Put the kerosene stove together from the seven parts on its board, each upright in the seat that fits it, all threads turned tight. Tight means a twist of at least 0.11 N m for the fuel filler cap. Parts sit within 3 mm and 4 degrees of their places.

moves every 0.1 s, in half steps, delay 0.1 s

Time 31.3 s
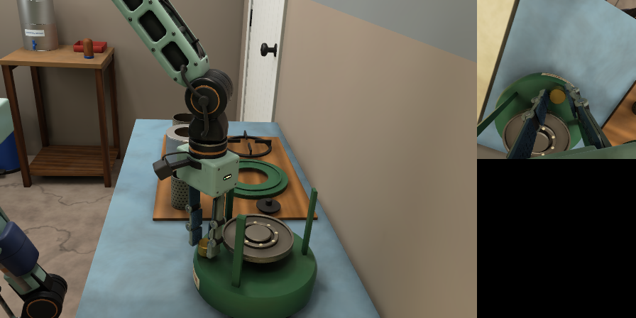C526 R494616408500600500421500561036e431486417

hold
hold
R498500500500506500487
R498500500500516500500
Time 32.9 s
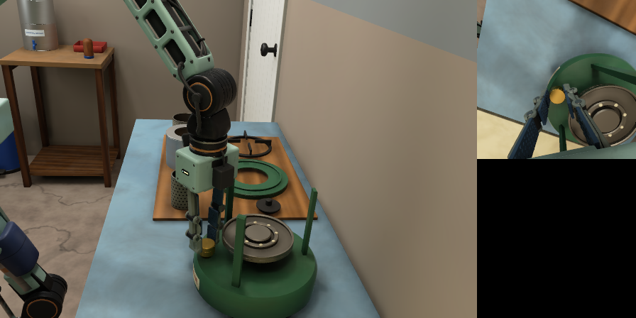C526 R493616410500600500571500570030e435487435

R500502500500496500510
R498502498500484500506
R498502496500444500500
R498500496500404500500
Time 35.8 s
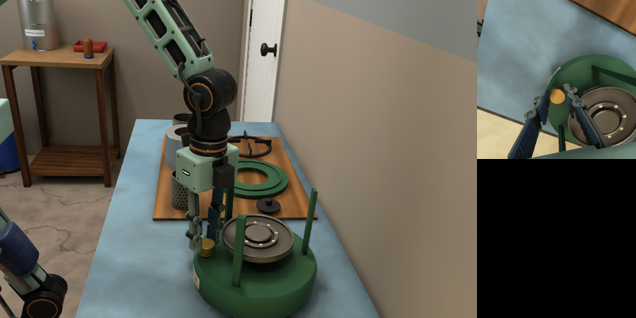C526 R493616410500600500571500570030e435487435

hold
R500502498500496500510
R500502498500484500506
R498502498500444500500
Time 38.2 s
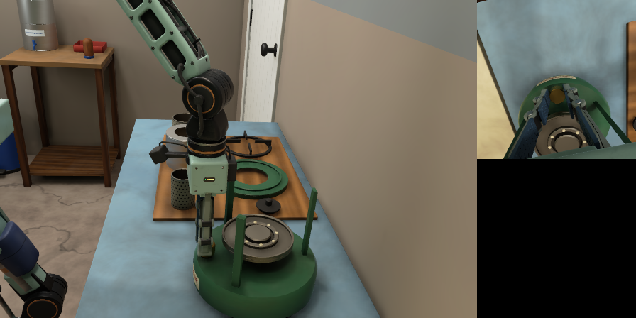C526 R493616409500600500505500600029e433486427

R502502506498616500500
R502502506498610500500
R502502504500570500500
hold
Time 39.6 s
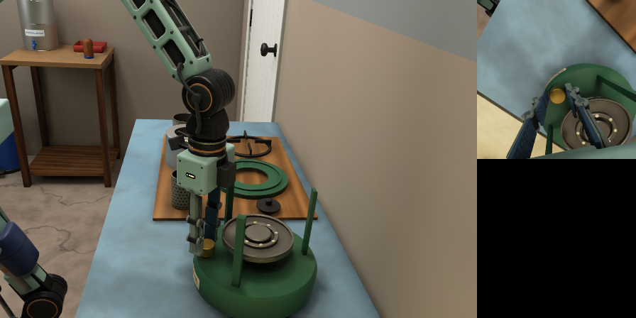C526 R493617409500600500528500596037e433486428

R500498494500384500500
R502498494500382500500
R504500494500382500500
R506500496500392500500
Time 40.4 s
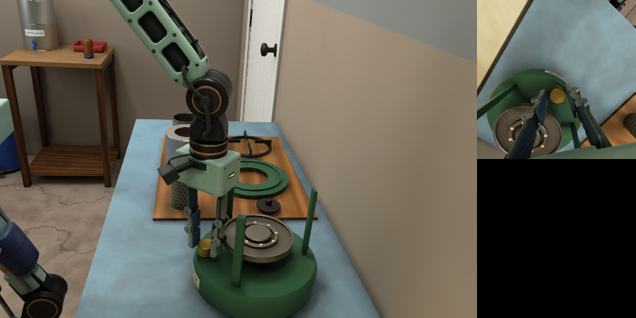C526 R494616407500600499414500552037e431486415

R500500500500506500486
R498500502500516500500
R498500504500554500500
R498500504500596500500
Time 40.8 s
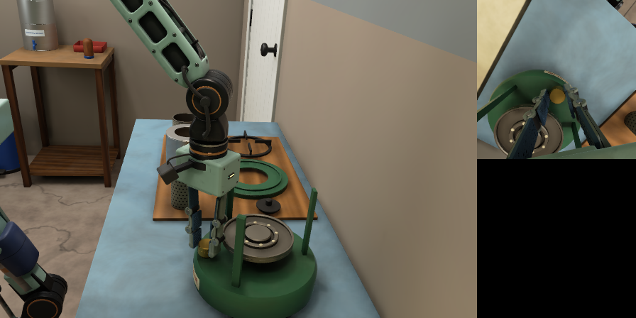C526 R493617408500600500420500561031e432486417

R498500506500616500500
R498500506500616500500
R500500506500616500500
R500500506500618500500
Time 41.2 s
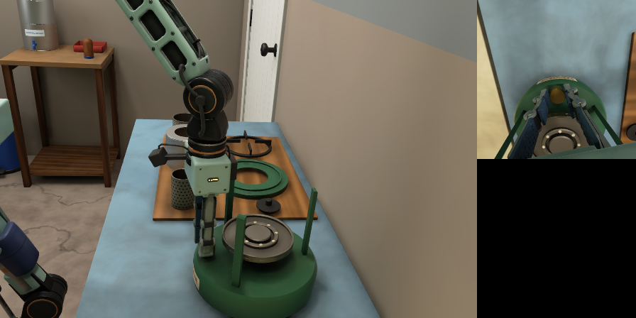C526 R493617409500600500482500598030e433486424

R502502506500618500500e511508552
R502502506500610500500
R502500504498568500500
R500500500500522500500
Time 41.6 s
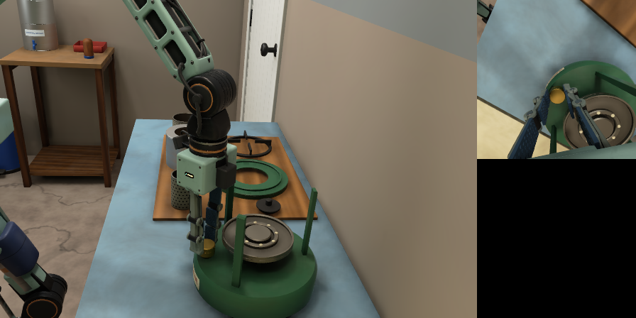C526 R493617410500600500564500577030e435487435

R500500500500504500500
hold
hold
R500500500500496500510
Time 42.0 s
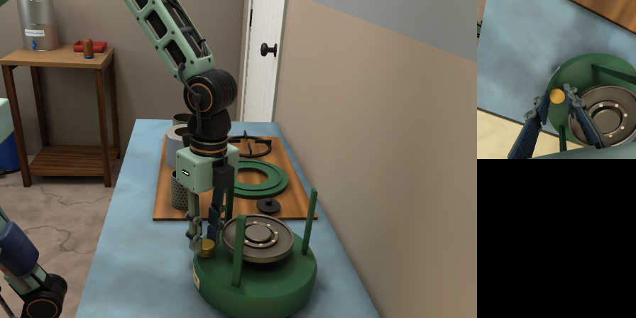C526 R493617410500600500572500570030e435488436

R500500500500484500506
R498500498500444500500
R496500494500404500500
R498500492500386500500
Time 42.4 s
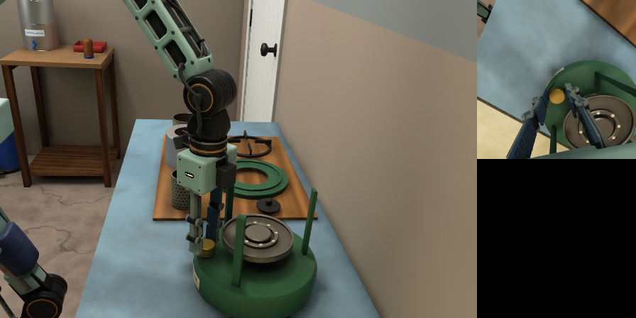C526 R493617410500600500548500588036e435487434

R500500494500384500500
R502500494500382500500
R502498494500382500500
R502498494500384500500
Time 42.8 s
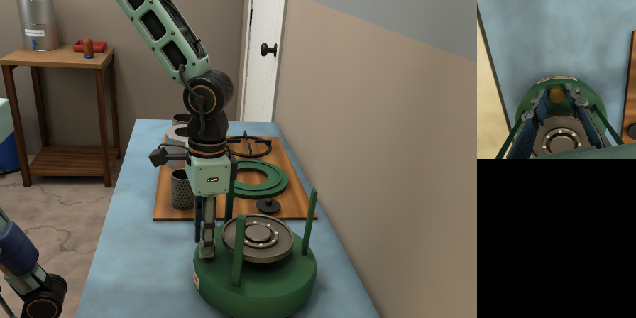C526 R493617408500600499463501593036e433486424

R504500496500390500500
R504500498500432500500
hold
hold
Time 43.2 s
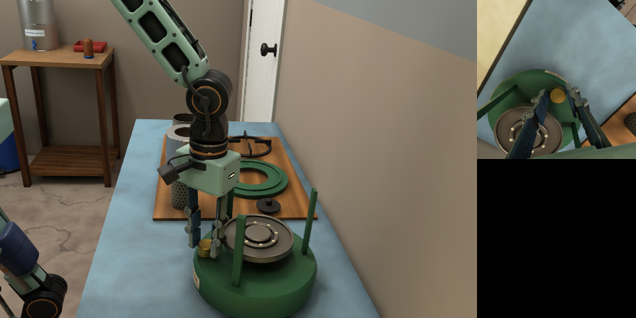C526 R494616407500600499415501552036e431486416

hold
R500500500500504502486
R498500500500516502500
R498502502500556500500
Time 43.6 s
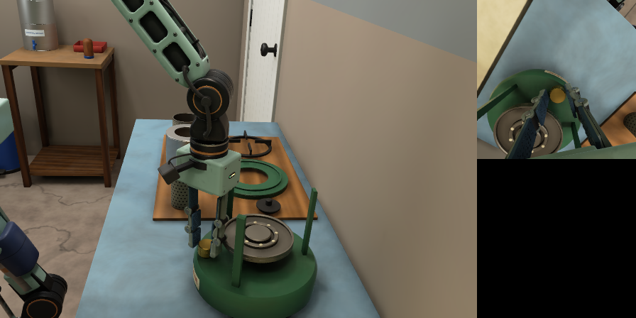C526 R494616408499600500417500556031e432486416

R496502504500596498500
R496502506500614500500
R498502506500618500500
R498502506500618500500
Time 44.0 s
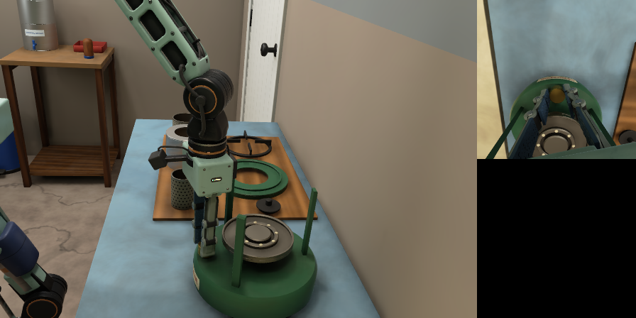C526 R493616409500600500482500598030e433486424

R500502506500618500500
R502502506500618500500
R502502506500610500500
R502502504500568500500
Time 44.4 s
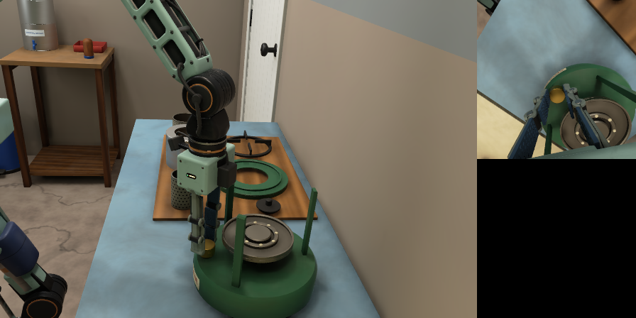C526 R493616410500600500564500577030e435487434

R500502502500524500500
hold
hold
R500502500500496500510
R498502500500484502506
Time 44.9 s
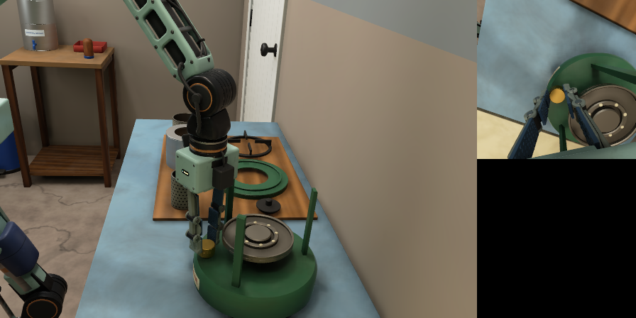C526 R494616410500600500572500570030e435487435

R498502498500444502500
R498500494500404500500
R498498492500384500500
R500498494502382500500e491494460
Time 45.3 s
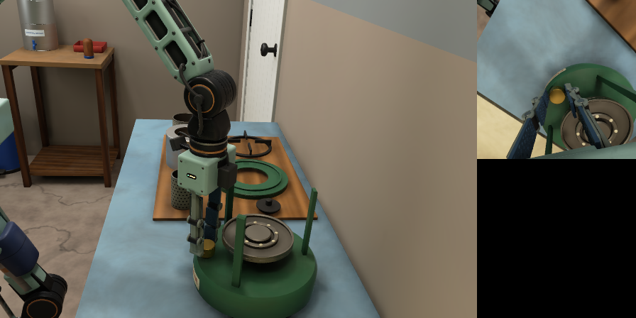C526 R493617409500600499529501596036e434486428

R502500494502382500500
R502500494500382500500
R504500494500382500500
R506498496500390500500
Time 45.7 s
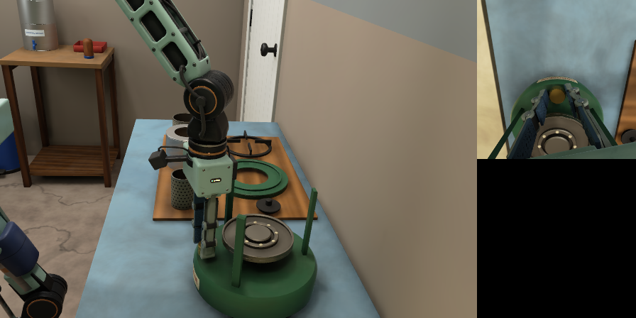C526 R493617408500600499443500582036e432486419

R504500496500432500500
R500500500500476500500
hold
R500500500
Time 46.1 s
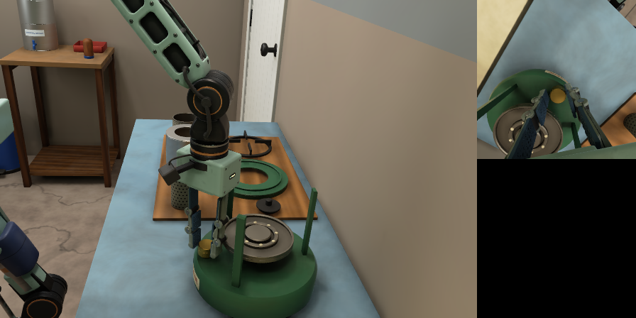C526 R494617408500600499414500552036e432486416

R500500500500502500487
R500500500500504500500
R500500500500516500500
R498500502500556500500
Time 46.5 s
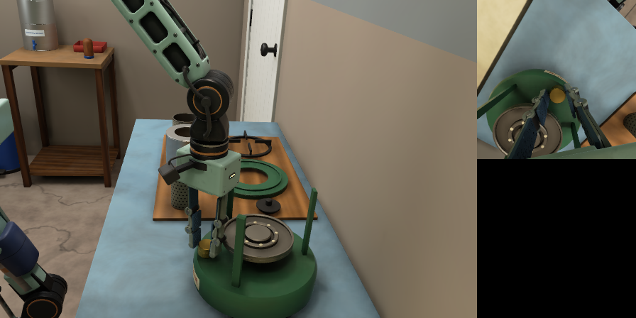C526 R494617408500600499416500554031e432486416

R496502504500596500500
R496502504500614500492
R498502506500618500500
R498502506500616500500
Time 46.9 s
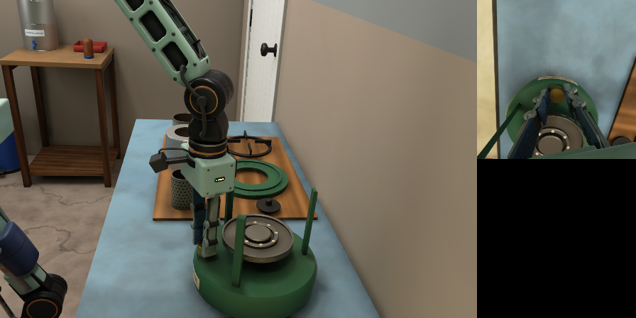C526 R493617408500600500472500596030e433486425

R500502506500618500500
R500502506500618500500
R502502506498608500500
R502502504498568500500
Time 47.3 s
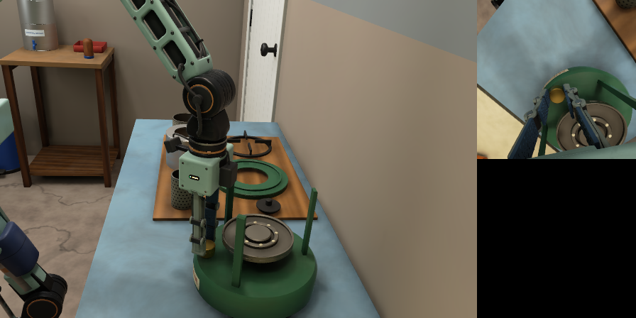C526 R493617410500600500556500583030e435487434

R500502502500524500500
hold
hold
R498502500500496500510
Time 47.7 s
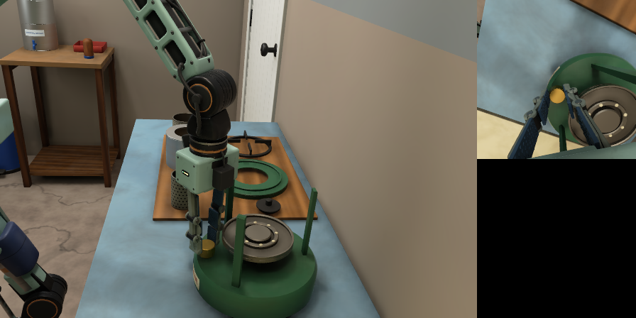C526 R494617410500600500572500570030e435487435

R498502500500484500506
R498500498500444500500
R498498494500404502500
R498498492500386500500
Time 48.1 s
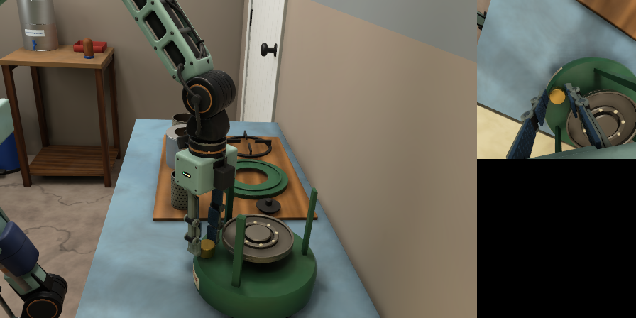C526 R493617410500600500549500587036e434487431

R500500494500382500500
R502500494500382500500
R504500494500382500500
R504498494500384500500e495502462
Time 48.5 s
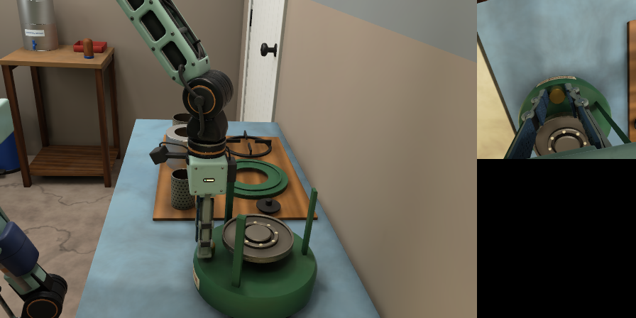C526 R493617408500600499462501593036e432486421

R504498496500392500500
R504500498500432500500
hold
hold
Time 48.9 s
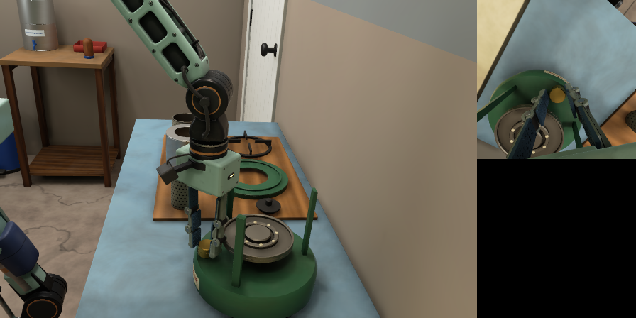C526 R494617407500600499415500553036e432486416

R500500500500500500500
hold
hold
R498500500500504500486
R498500502500516500500
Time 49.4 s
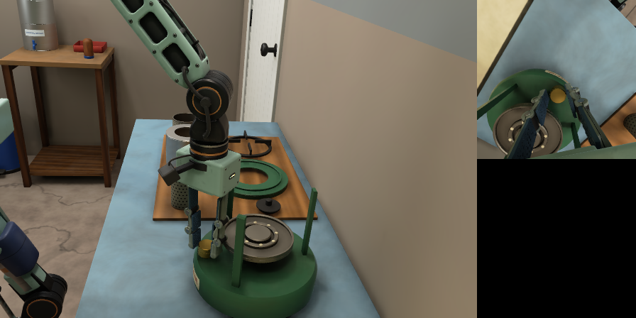C526 R494617407500600499415500552036e432486416

R498500504500556500500
R498500504500596500500
R498500506500614500500
R498500506500618500500
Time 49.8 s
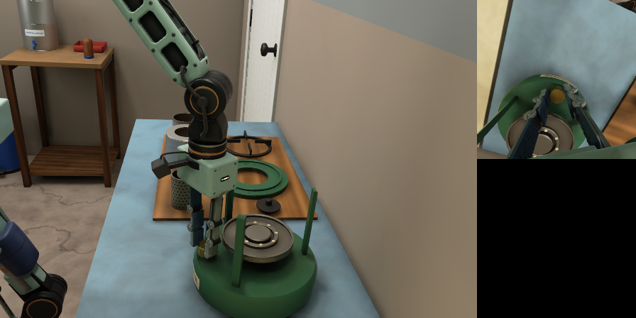C526 R493617408500600500451500587030e433486422

R500500506500618500500
R502500506500618500500
R502502506500618500500
R504502504500610500500
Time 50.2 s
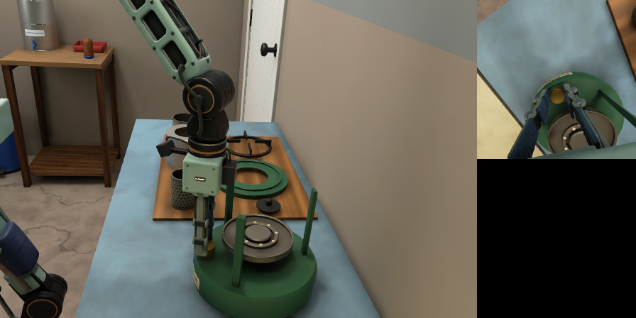C526 R493617410500600500537500593030e434487432

R502500502500568500500
R502500500500524498500
hold
hold
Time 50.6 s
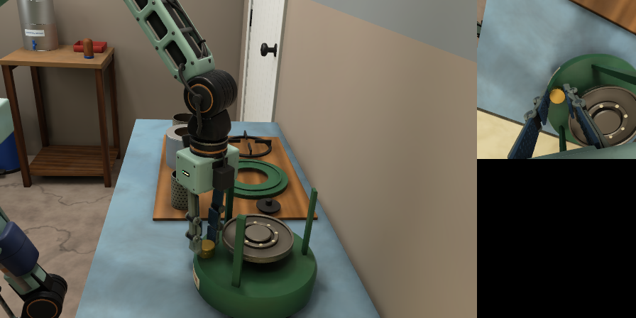C526 R493617410500600500572500570030e435488435

R500500498500496500510
R500500498500484500506
R498502498500444500500
R496500496500404500500
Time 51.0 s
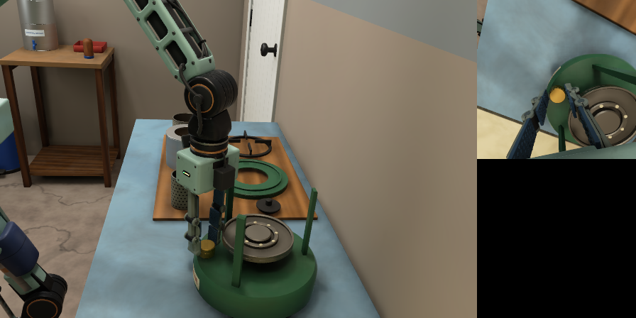C526 R493617410499600500568500573036e435488434

R496498494500386500500
R500498494502384500500
R502500494502382500500
R502500494500382500500
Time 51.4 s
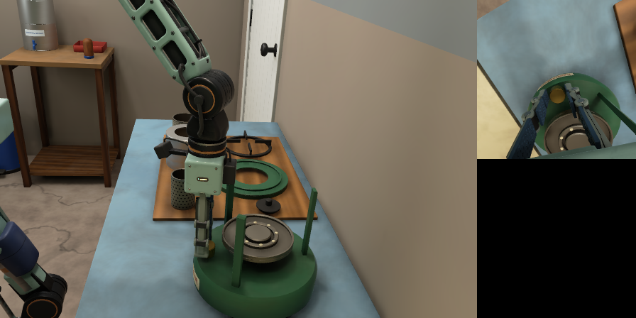C526 R493617409500600500485500599036e433486423

R504500496500382500500
R504500496500390500500e495504466
R502500496500432500500
hold
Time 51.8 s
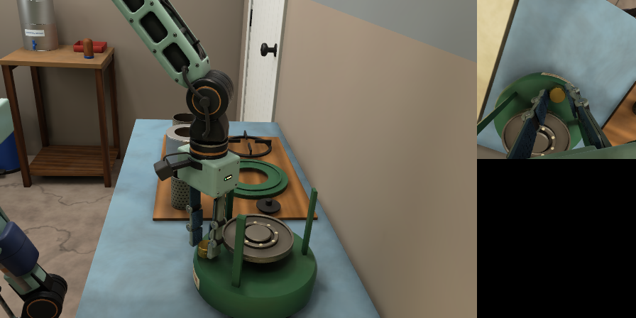C526 R494617407500600499417500556036e432486416

R500500502500498500500
hold
R500500500500500500486
R500500500500504500500
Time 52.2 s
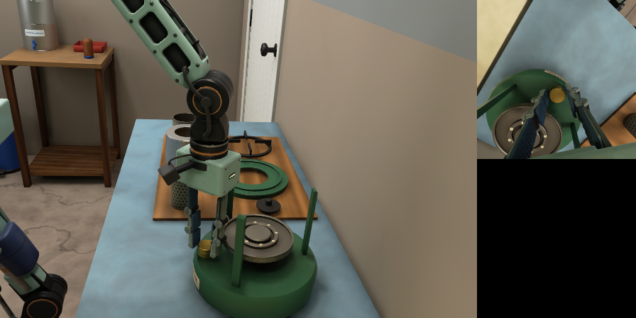C526 R494617408500600499415500552036e432486416

R500500500500516500500
R498500502500554500500
R496502504500596500500
R496502506500616500500
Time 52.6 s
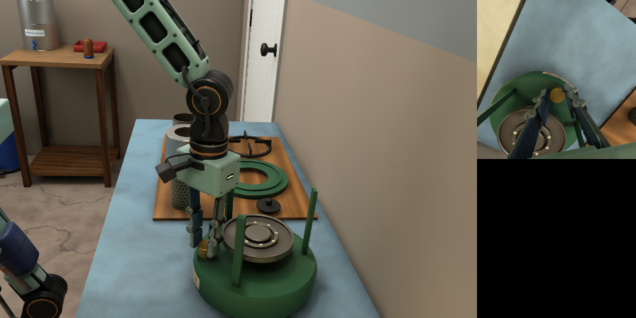C526 R493617408500600500426500567030e432486418

R498502506500618500500
R498502506500618500500
R500502506500618500500
R502502506500618500500
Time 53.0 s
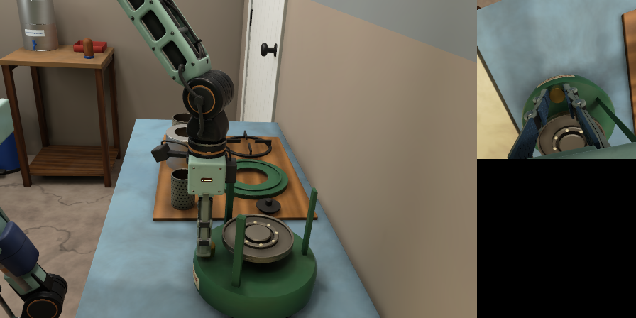C526 R493617409500600500516500599030e434486429

R502502506500610500500
R502502504500568500500
R500502502500524500500
hold
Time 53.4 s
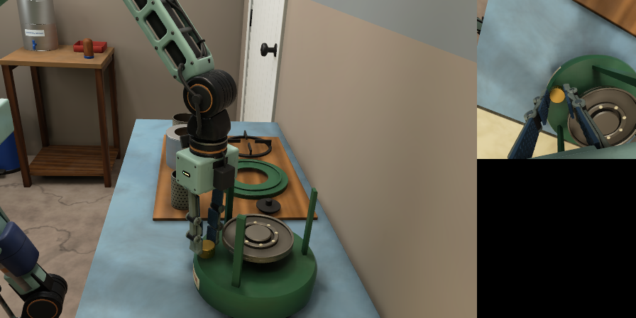C526 R494617410500600500571500570030e435488435

hold
R500502500500494500510
R498502500500484500506
R498500498500444500500
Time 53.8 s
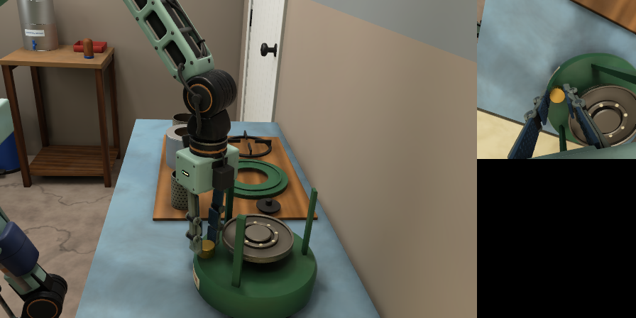C526 R494617410500600500570500572035e435487435

R498498494500404500500
R498498492500386500500
R500500494500382500500
R500500494500382500500
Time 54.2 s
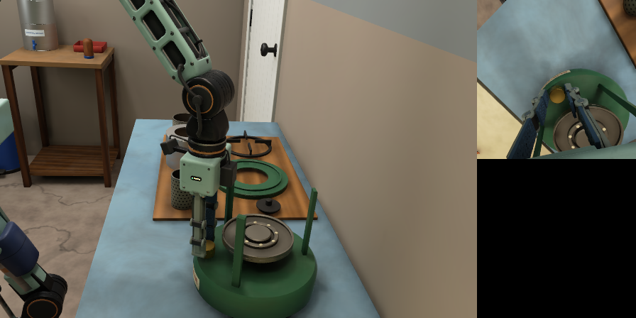C526 R493617409500600500506500600036e433486426

R502500494500382500500
R504500494500382500500e495504462
R506500496500390500500
R504500498500432500500
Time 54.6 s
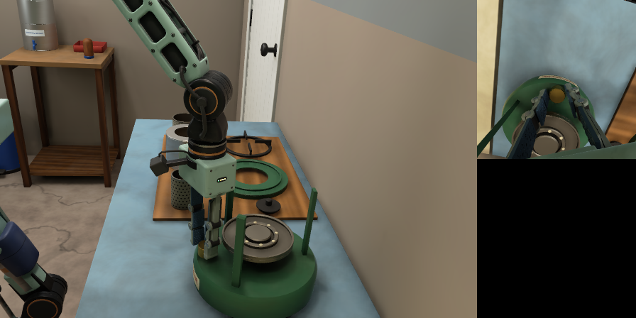C526 R493617408500600500434500575036e432486419

R502500498500476500500
R500500500
hold
R500500500500502500487
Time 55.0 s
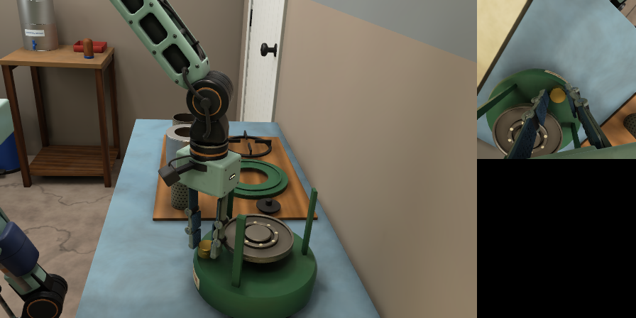C526 R494617407500600500415500552036e432486416

R500500500500504500500
R498500500500514500500
R498500502500556500500
R496500504500596500500
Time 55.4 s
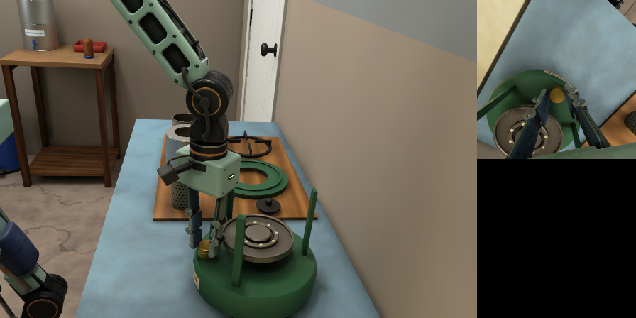C526 R494617408500600500420500560030e432486418

R496500506500614500492
R498502506500618500500
R498502506500618500500
R500502506500618500500
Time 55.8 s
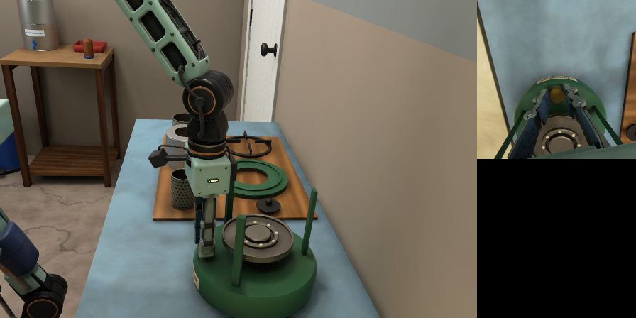C526 R493617409500600500493500600030e433486427

R502502506500618500500
R502502506500608500500
R502502504500568500500
R500502502500524500500
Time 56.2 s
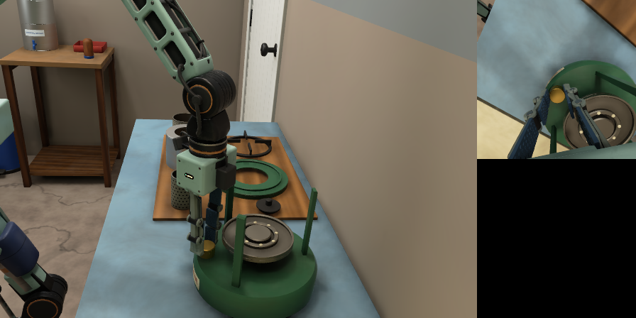C526 R494617410500600500568500573030e435488435

hold
hold
R500500500500494500510
R498500500500484500506
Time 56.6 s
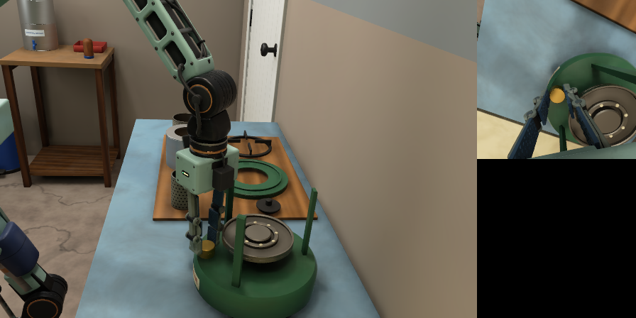C526 R494617410500600500571500570030e435488435

R498500498500446500500
R498500494500404500500
R498500492500386500500
R500500494500382500500
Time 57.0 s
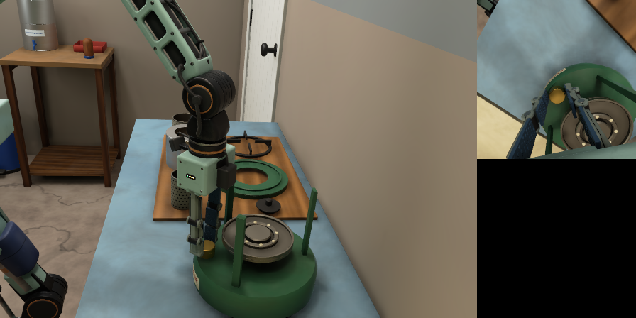C526 R493617410500600500539500592036e434487431

R502500494500382500500
R502498494500382500500
R504498494500384500500
R504500496500392500500
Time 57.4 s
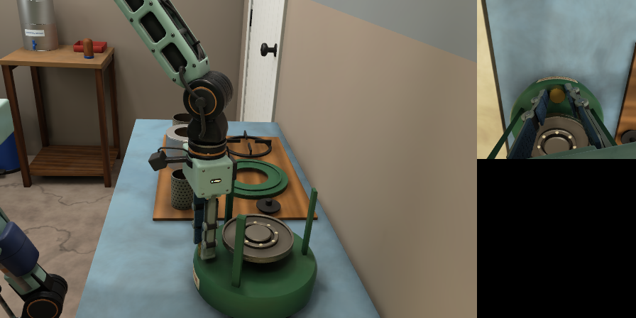C526 R493617408500600500443500582036e432486418

R504500496500432500500
R502500498500474500500
hold
hold
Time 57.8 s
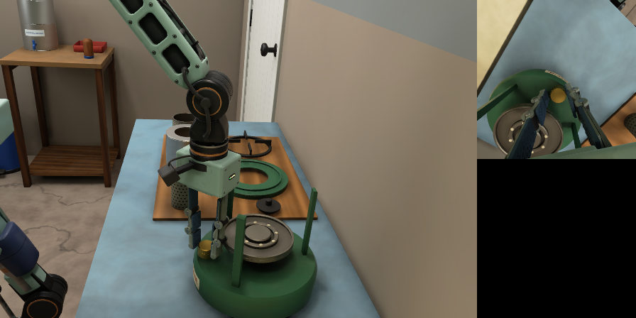C526 R494617407500600500414500552036e431487415

R500500500500506500486
R498500500500516500500
R498500502500556500500e505498528
R498500504500596500500
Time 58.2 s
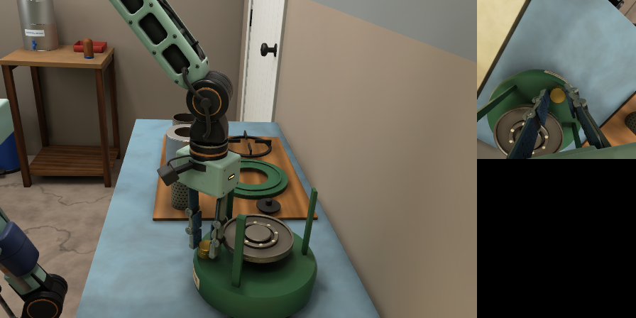C526 R494617408500600500417500556030e431486416

R498500506500614500500
R498500506500618500500
R500500506500618500500
R500500506500620500500
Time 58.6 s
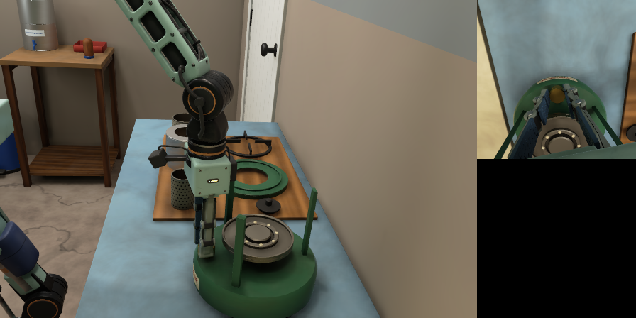C526 R493617409500600500493500600029e433486427

R502500506500620500500
R504500504500612500500
R504500502500570500500
R502502500500528500500
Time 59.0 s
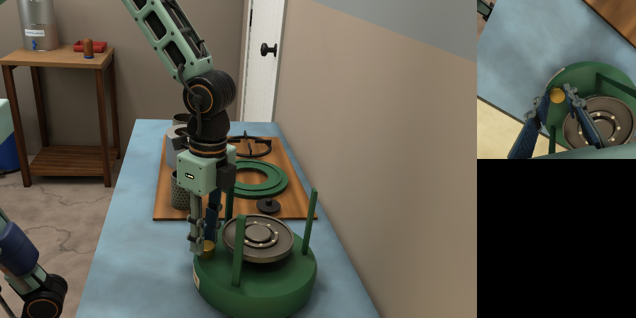C526 R494617410500600500567500574031e435488435

hold
hold
R498500500500502500510
R498500500500502500506
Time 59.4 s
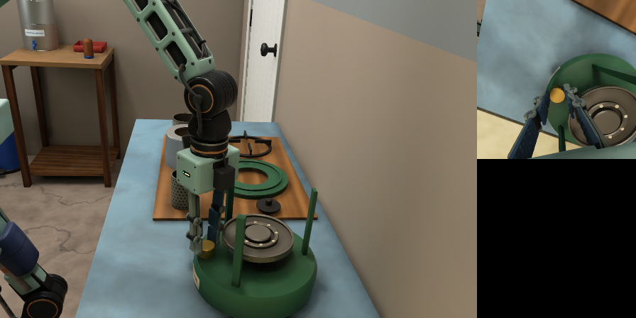C526 R494617410500600500571500571031e435488435

R500500500
hold
hold
hold
